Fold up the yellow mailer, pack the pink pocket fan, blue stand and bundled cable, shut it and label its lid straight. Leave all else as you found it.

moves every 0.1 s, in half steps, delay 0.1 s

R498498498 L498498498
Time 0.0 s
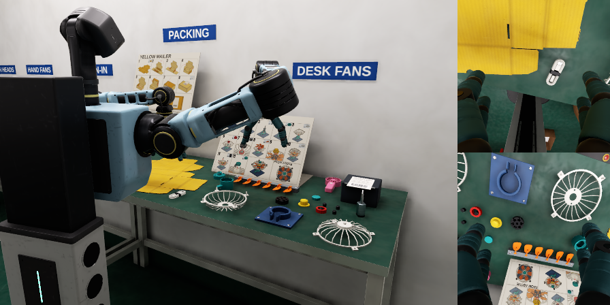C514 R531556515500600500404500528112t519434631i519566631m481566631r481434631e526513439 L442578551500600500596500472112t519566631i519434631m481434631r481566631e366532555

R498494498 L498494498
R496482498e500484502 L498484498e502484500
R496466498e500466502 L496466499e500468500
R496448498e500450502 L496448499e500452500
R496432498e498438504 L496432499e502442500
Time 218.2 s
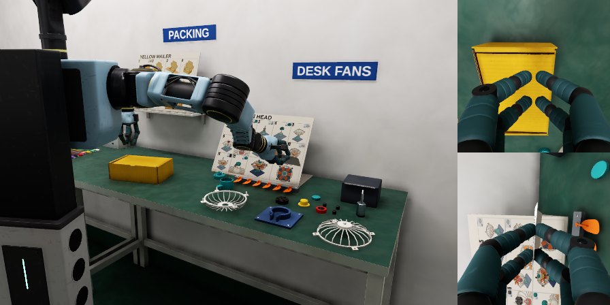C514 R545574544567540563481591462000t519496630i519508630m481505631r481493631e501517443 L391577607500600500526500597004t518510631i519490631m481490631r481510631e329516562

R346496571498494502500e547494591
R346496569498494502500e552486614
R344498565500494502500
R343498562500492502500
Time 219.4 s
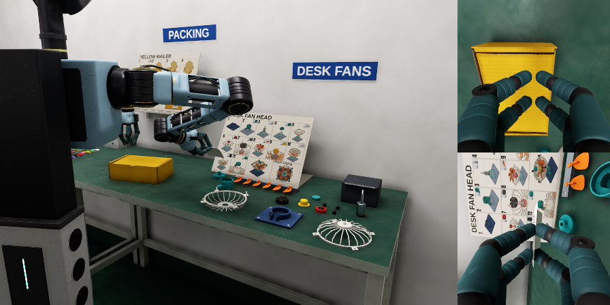C514 R472574572560542568485590459000t519496630i519508630m481505631r481493631e502521513 L391577607500600500526500597004t518510631i519490631m481490631r481510631e329516562

R333498531498492502500e383526640
R331498527498492502500e361490639
R332498523498492502500e342466629
R332496523498492500500r500511495e328452613
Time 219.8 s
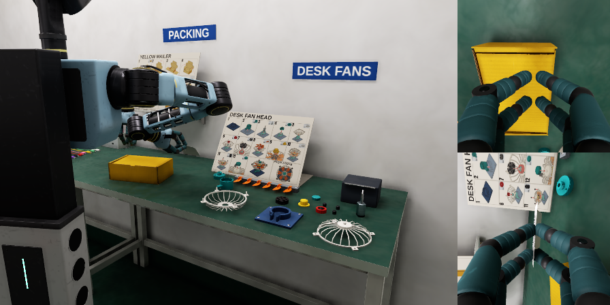C514 R446574577558543569485589457000t519496630i519508630m481505631r481493631e481522535 L391577607500600500526500597004t518510631i519490631m481490631r481510631e329516562

R332496523498492500500e332462585
R334498521498492502500e335468561
R346506518498492502500e344470540
R367516517498492502500e354466525
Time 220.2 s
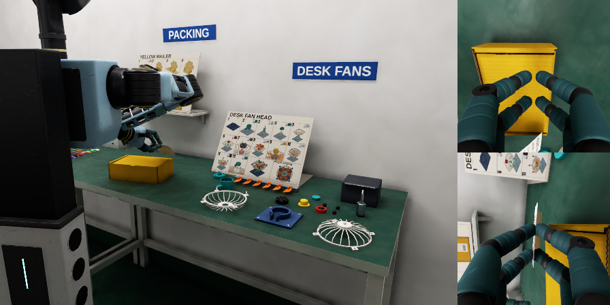C514 R420574581556543571487589456000t519496630i519508630m481505631r481493631e455516547 L390577607500600500526500597004t518510631i519490631m481490631r481510631e329516562

R405536514496494501500e392484510 Le504498501
R444556511496496503500e429506503
R477568509494498503500e464526499
R495570507e482534498
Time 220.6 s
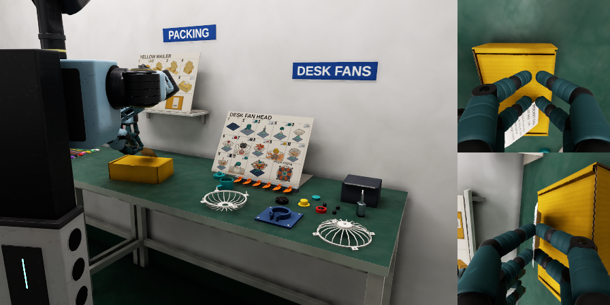C514 R405580583554545571488588454000t519496630i519508630m481505631r481493631e440515548 L390577607500600500526500597004t518510631i519490631m481490631r481510631e329516562

R501552504496498503500e496530498
hold
hold
hold
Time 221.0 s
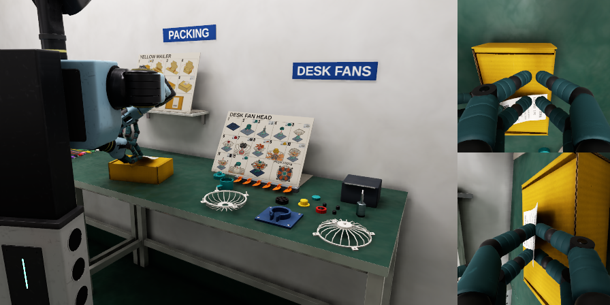C514 R405588584553547571487587452000t519496630i519508630m481505631r481493631e439519548 L390577607500600500526500597004t518510631i519490631m481490631r481510631e329516562

hold
hold
hold
hold
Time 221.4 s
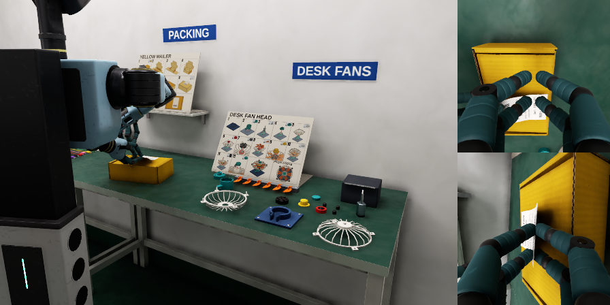C514 R405588584552548571487586452000t519496630i519508630m481505631r481493631e439519548 L390577607500600500526500597004t518510631i519490631m481490631r481510631e329516562

R502498498
hold
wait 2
R501498492500502500500 L527508491
R500498488 L554518487
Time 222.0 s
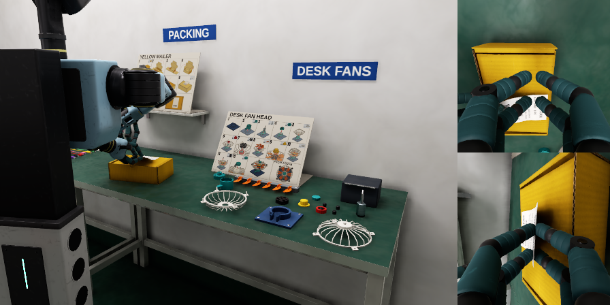C514 R405588584552548571487586452000t519496630i519508630m481505631r481493631e440519548 L391577607500600500526500597004t518510631i519490631m481490631r481510631e329516562

L587528479
L604536477
L604544475
L592552478
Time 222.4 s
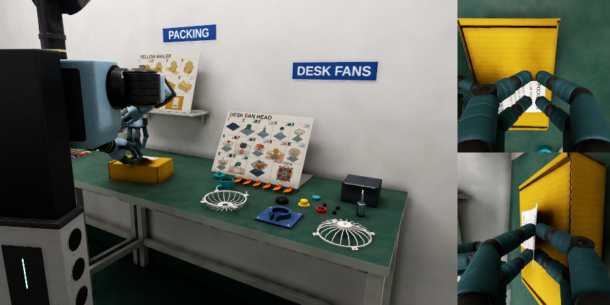C514 R405588583553548570486586452000t519496630i519508630m481505631r481493631e439519547 L405582605500600499526501597003t518510631i519490631m481490631r481510631e344519559

L563552484
L534548490
L511540495
L501534496
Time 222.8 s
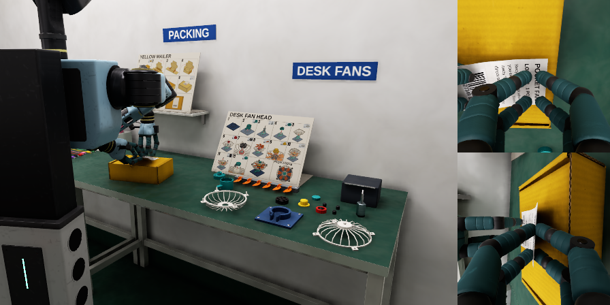C514 R405588583553548570486586452000t519496630i519508630m481505631r481493631e439519547 L413590603500600500526500597003t518510631i519490631m481490631r481510631e355523554

L499522496
Rt500505498i500492496m500490495r500508497 L499514496t500501500
Rt500502499i500497499m500496498r500503499
R500500498500500500500t500499500i500501500m500501500r500499500
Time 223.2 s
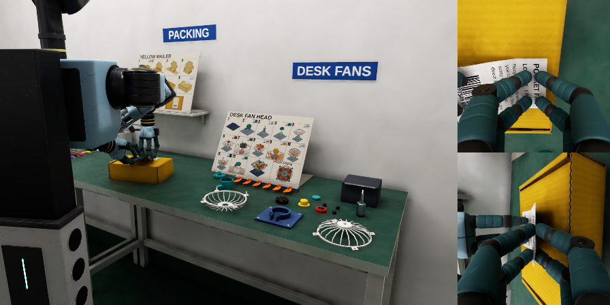C514 R405588583553547570487587452000t519496630i519508631m481505631r481493631e439519547 L413592603500600500526500597003t518509631i519490631m481490631r481510631e356524553

Rt500497500i500503500m500503500r500497500 Lm500499500
Rt500495500i500505500m500505500r500495500 Lt500502501
Rt500489500i500510500m500511500r500491500
Ri500508500m500511499r500494500
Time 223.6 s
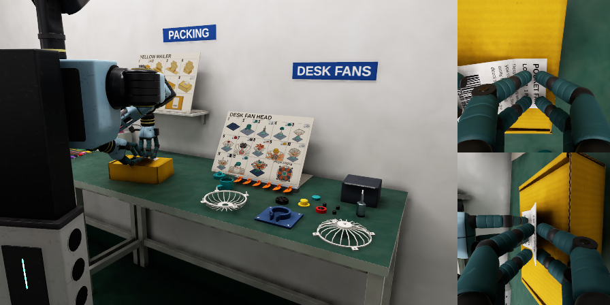C514 R405588583553547570487587452007t519491630i519513631m481511631r481488631e439519547 L413592603500600501526499597003t518509630i519490631m481490631r481510631e356524553

R500498498i500503500m500510499r500496500
Ri500499500m500506499 Lr500501501
Rr500499500
hold
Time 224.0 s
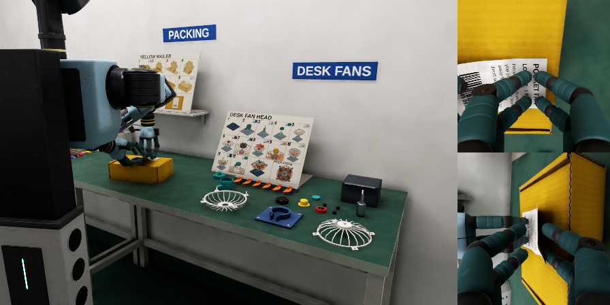C514 R405588583553547570487587452016t519484630i519516631m481520631r481484631e439519547 L413592603500600501526499597003t518509630i519490631m481490631r481510630e356524553

R498498498t500500501m500499500 Lt500503502
R498494500 Lr500501502
R498492500m500498500
R500490500m500497500
